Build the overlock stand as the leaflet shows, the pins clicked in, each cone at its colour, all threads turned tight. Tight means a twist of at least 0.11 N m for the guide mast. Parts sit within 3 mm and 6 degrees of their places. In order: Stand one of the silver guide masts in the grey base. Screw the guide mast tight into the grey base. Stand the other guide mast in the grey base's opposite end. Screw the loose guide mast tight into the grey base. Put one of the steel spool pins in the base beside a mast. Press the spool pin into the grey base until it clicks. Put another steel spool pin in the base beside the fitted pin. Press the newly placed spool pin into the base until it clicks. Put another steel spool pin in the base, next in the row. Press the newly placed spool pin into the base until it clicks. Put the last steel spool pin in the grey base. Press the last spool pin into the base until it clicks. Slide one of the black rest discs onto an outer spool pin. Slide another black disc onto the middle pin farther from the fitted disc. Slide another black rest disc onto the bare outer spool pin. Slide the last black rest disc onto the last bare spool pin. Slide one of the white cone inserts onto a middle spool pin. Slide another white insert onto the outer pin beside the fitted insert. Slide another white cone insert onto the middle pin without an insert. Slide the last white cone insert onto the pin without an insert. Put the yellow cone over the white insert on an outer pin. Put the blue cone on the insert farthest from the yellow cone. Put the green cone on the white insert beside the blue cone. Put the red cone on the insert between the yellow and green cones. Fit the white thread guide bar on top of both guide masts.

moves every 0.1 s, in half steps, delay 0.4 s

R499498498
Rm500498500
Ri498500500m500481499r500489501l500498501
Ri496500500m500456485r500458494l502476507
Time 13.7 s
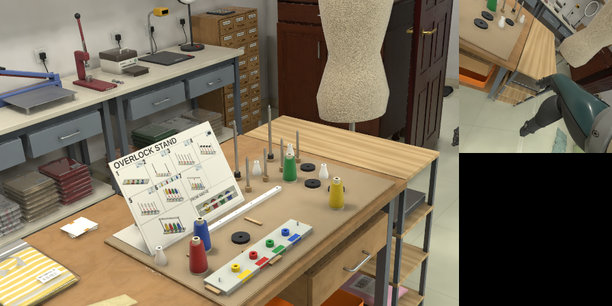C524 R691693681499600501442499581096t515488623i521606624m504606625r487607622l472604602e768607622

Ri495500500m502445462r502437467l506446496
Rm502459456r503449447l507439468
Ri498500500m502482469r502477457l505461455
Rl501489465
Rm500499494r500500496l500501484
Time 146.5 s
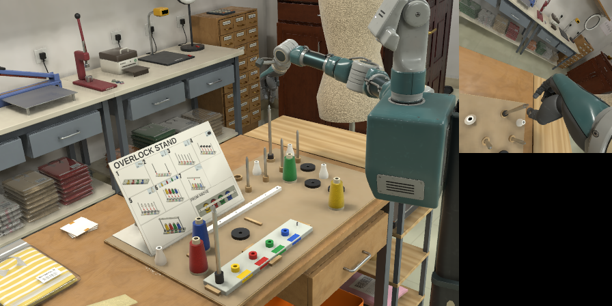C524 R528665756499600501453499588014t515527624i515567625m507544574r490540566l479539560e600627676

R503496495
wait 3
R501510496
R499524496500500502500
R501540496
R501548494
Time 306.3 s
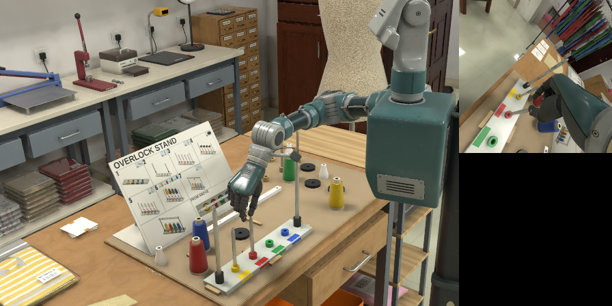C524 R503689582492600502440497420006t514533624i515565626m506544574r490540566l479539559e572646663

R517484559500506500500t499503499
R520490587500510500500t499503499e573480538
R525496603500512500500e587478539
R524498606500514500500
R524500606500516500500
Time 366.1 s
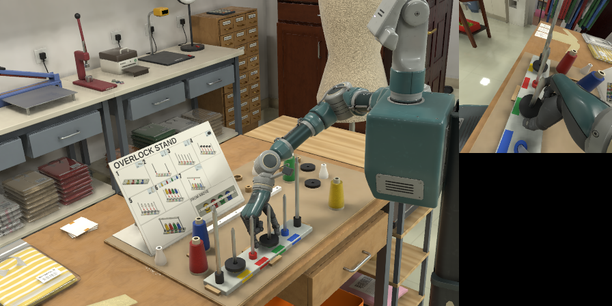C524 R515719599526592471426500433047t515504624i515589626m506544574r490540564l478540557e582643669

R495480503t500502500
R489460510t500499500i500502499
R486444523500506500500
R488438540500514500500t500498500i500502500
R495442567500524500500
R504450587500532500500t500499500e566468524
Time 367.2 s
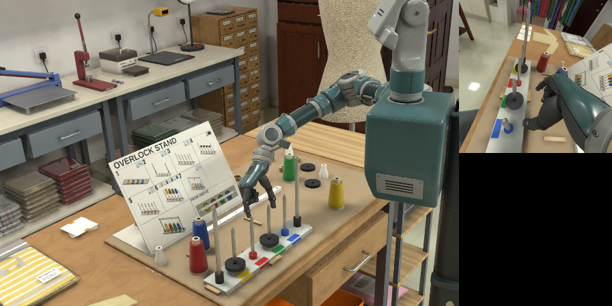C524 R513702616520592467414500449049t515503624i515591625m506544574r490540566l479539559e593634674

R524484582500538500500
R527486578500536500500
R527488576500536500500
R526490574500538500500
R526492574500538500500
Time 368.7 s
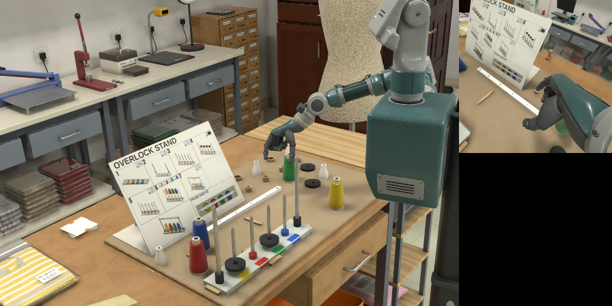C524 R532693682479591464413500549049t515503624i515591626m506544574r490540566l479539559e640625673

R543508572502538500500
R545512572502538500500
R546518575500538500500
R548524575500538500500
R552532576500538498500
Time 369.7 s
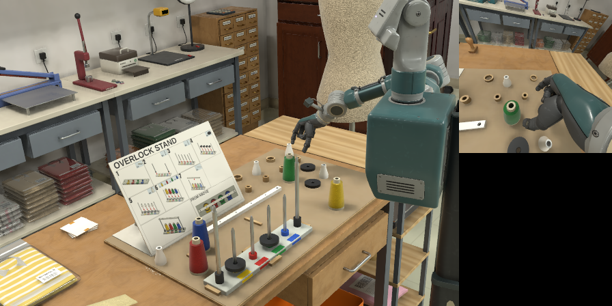C524 R554701723461591486465500594049t515503624i515591626m506544574r490540566l479539559e648624670

R507524504500502500500e484502507
R503508497
hold
hold
R500508498502500500500
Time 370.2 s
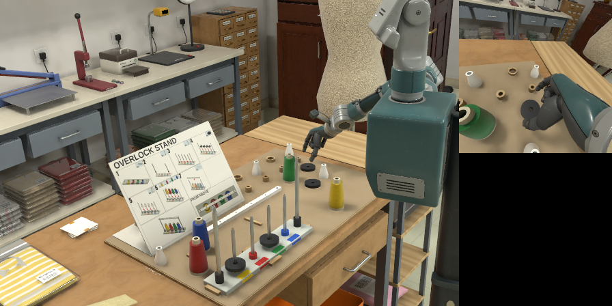C524 R563716734459591493481500598049t515503624i515591626m506544574r490540566l479539559e643626672

R500522498
R500536498
R500542498
R499538496
R501528494
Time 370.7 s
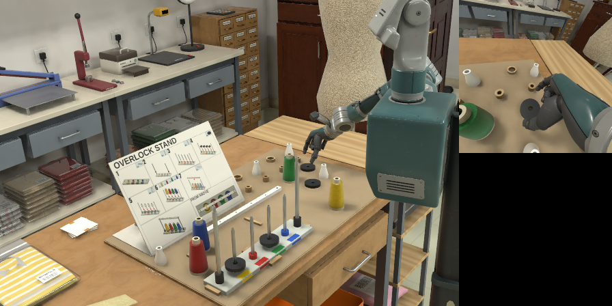C524 R563717734459591493482499598049t515503624i515591626m506544574r490540566l479539559e642627672

R501514494
hold
hold
Rt500503500i500498500
Rt500505500i500496500
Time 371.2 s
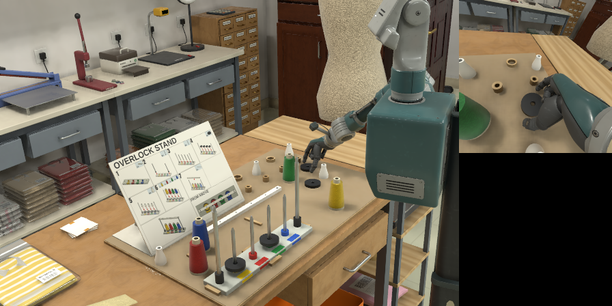C524 R563727734459591493482499598049t515503624i515591626m506544574r490540566l479539559e637631674

Ri500496500
Rt500505500i500496500
R500498500t500505500i500496500
Rt500505500i500496500
Rt499505500i500495500
Ri500495500
Rt500505500i500495500
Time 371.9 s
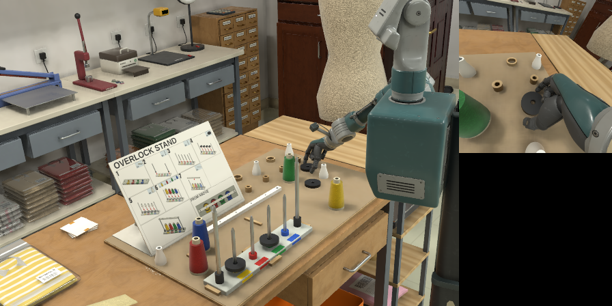C524 R563727734459591493482500598045t515505624i515587626m506544574r490540566l479539559e637631674

Rt500505500i500495500
Rt500503500i500497500
Rt500511500i501489499m500500498r500500498l500500499
Rt501520498i502481497m500500497r500500497l500500497
Rt501523497i502479496m500500497l501500497
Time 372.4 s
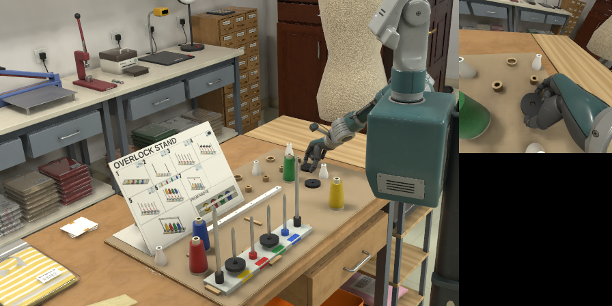C524 R563727734459591493482499598037t515510624i515580626m506544574r490540566l479539559e637631674

Rt501525496i502478495m500500497r500500497
Rm500500497r500500497l501501498
Rm500500497l500500498
Rm500500497r500500497l500500498
Rm500500497l500500498
R500496498m500500497r500501497l500501498
R501476496
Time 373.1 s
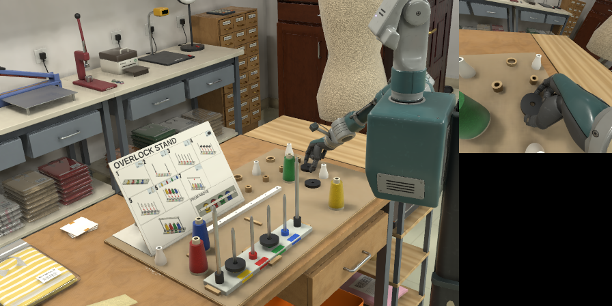C524 R563727734459591493482499598035t516511624i514578625m506544569r490540561l479540555e637631674

R499452494m500500497r500501498l500501498
R497426479502498500500
R493412461500492500500
R490414448500478500500m500501499r500501499l500501499
R485428443500466500500
R483440442500460500500
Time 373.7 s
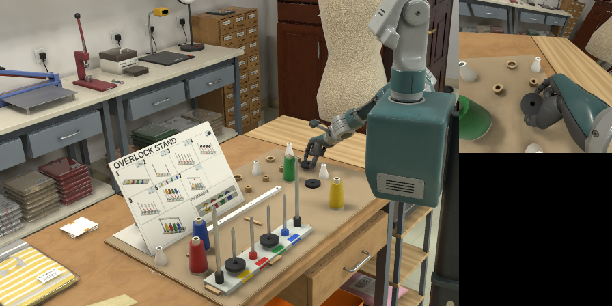C524 R563722734459591493482499598034t515512624i514578625m506544564r490541557l478541552e640629673

R481450440500460500500t500523497r499502499
R483456441500460500500
R481460440500460500500
R483464442500460500500e510506494
R481468442500460502500
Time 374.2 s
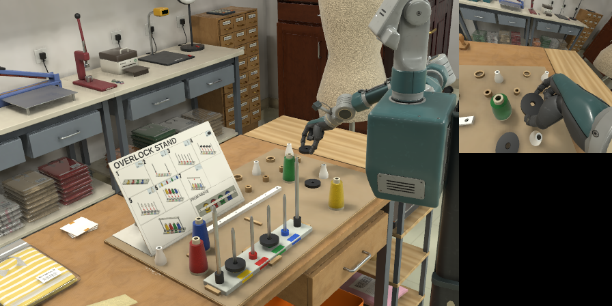C524 R560702722461591485461499592035t515512624i514578625m506545562r490542556l478542551e652624668

R482470444500460502500
R482472444500460500500
R480474446500460500500t502524496i503478496
R480476446500460500500
R482478446500460500500
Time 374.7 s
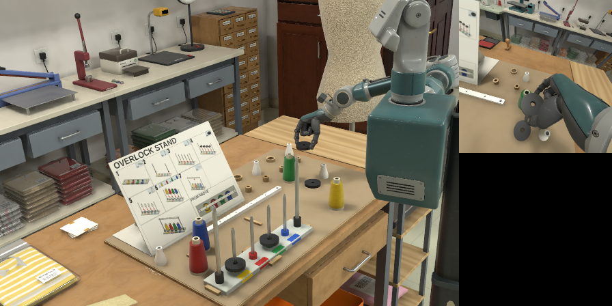C524 R555692707469591473431498573035t514511624i514578625m506545562r489543555l478542551e656623666

R482480446500460500500
R481480448500460500500
R481482448500460500500
R481484448500460500500
R481484448500462500500e468494515
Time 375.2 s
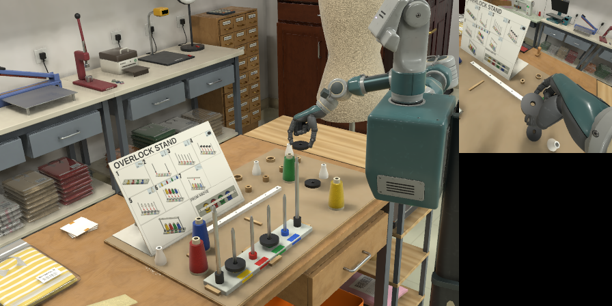C524 R551686693481591464410498543035t514512624i515578625m506545562r489543555l478542551e654624667

R479484448500462500500e466492514
R480486446500462500500e463494516
R480488446500460500500t503523496
R481488448500460500500
R480488446500462500500
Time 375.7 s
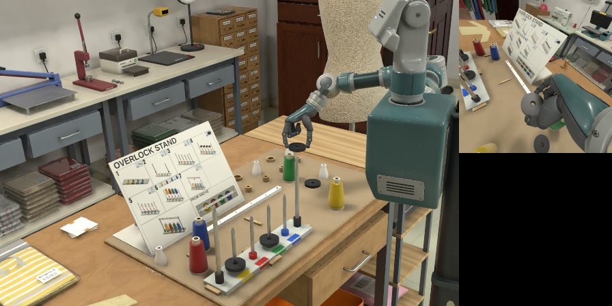C524 R546681680495591460400498508035t514512624i515578625m506545562r489543555l478542551e647624670

R480490446500462500500
R478492444500460500500
R478492444500460500500
R478492444500462500500
R478494444500462500500
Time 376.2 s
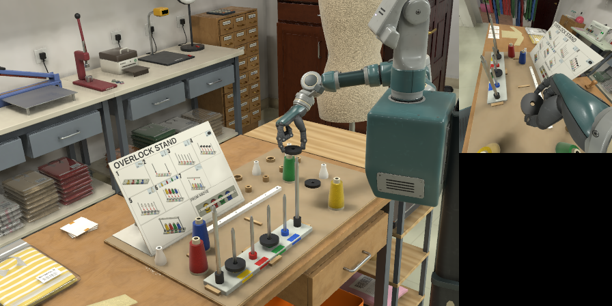C524 R541678667510592461404499472035t515512624i515578625m506545562r489543555l478542551e636623674

R477496441500462500500
R475496439500462500500
R475498439500462500500
R476500437500460500500
R476502435500460500500
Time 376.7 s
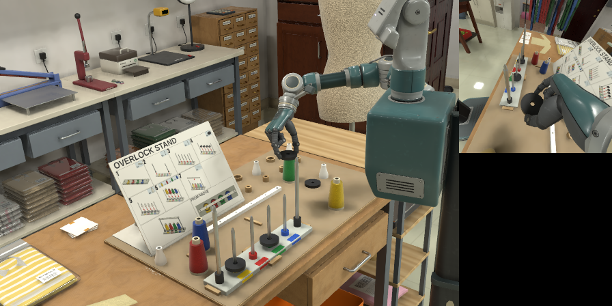C524 R536677653523592467420499440035t515512624i515578625m506545562r489543555l478542551e622624677

R474506434500462500500
R473510432500462500500
R472514428500462500500
R470520425502462500500
R472528428502464500500e408458470
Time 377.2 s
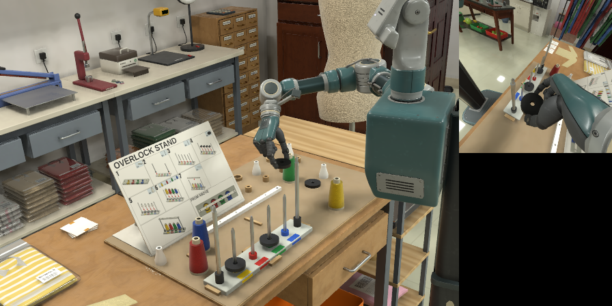C524 R529677637534592478447499415035t515512624i515578625m506545562r489543555l478542551e603626677

R481534442500470500500e424456472
R486530462500480502500
R497520479500488502500
hold
hold
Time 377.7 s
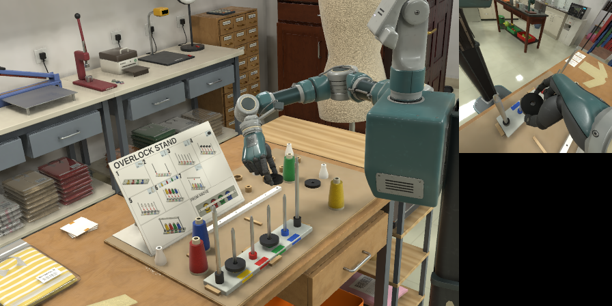C524 R522682619540591491480499402035t515512624i515578625m506545562r489543555l478542551e580626671

hold
R517502496498502500500
R534502496494500499500
R542504498494500499500
R537506499494500499500
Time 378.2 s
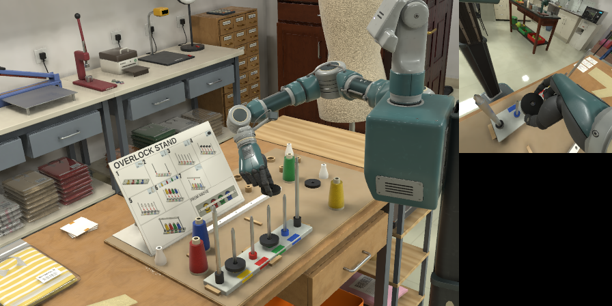C524 R520686615539592495490499401035t515512624i515578625m506545562r489543555l478542551e574625668

R528512496
R518522494
R509540496e497514497
R503560497e489522493
R501574496
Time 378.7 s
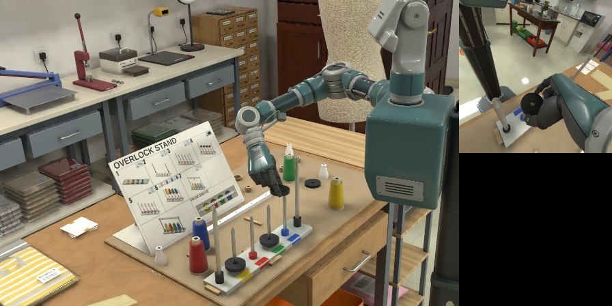C524 R527687614540591492489495401035t515512624i515578625m506545562r489543555l478542551e580626671

R501584494
R501584494
R501580494e486536489
R501564496
R500544498
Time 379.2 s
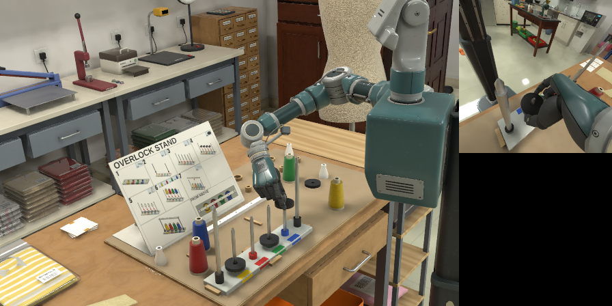C524 R529700614541591491490495401035t515512624i515578625m506545562r489543555l478542551e580632670

R501522496
R501508496
hold
hold
R500500498
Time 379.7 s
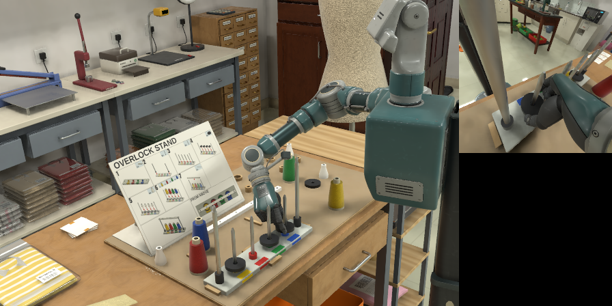C524 R529719613541591491489495401035t515512624i515578625m506545562r489543555l478542551e576641667

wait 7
Rt501522497i502478496
Rt500511499i501490499
Rt500499500i500501500
hold
R503500497t500499500i500501500
Rt500498500i500501500
Rt500497500i500503500
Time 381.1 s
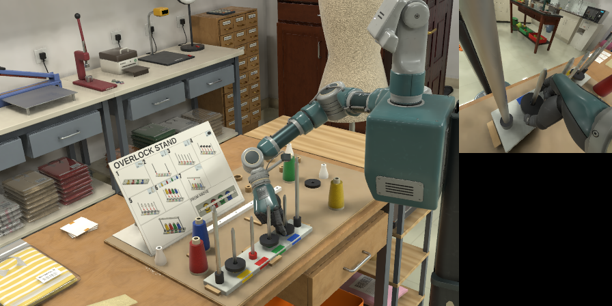C524 R529719613540591491490495401035t516512624i515579625m506545562r489543555l478542551e576642667

Rt499493500i500508500m500499505r500499502l500499501
Rt499496500m500498507r500498506l501497503
Rt499498500i500504500m500498508r500498504l501498506
Rm500500506r500499506l501499504
Rt500501500m500501505r500499505l500500502
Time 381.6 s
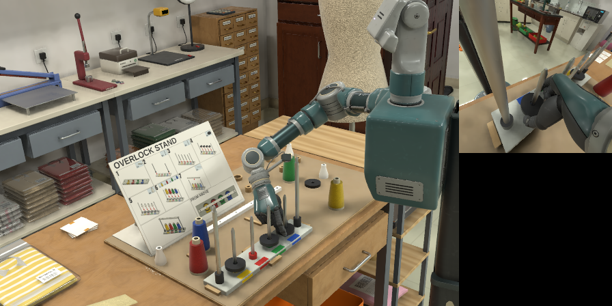C524 R529720613540591491489495401040t516508624i515582625m506545562r489543555l478542551e576642667

Rt500501500r500499505l500500502
R500486498r500500502
R500466498r500500501
R497458503r500500501l501500502
R493466511t500499500i500501500
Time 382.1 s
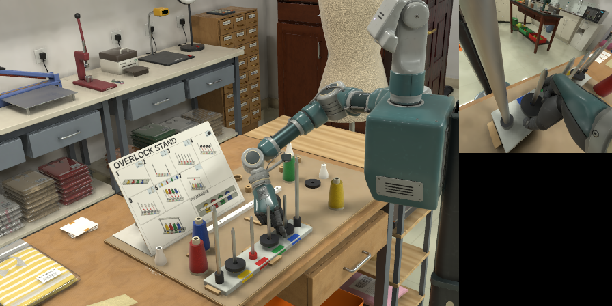C524 R529720613540591491489495401046t515504624i515588626m506543572r490541563l478540556e576642667

R483484535t500498500i500503500
R471500563500498500500e483500492
R467508587502488500500e469504484
R469510597502476500500l500499501e458506476
R480510602502468500500e451510472
